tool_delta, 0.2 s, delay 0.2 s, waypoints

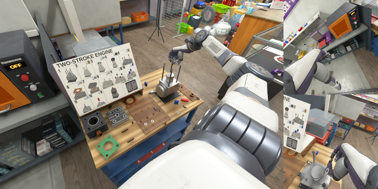R 193 457 698, -31 93 -20, -54 0 84, 7, tips 18 31 107, 18 63 108, 7 43 74, -10 40 66, -22 39 60. L -575 171 -157, 0 100 0, 70 0 -72, 96, tips 15 12 123, 21 -106 124, 4 -106 125, -13 -107 122, -28 -104 102. Base. Head -44 47. Camera 686, 0 73 68, 100 0 0

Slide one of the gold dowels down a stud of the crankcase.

R500499499500500500493t499505500i500495500m500501499r500500499l500500500 L500500500 B500500500 E502500
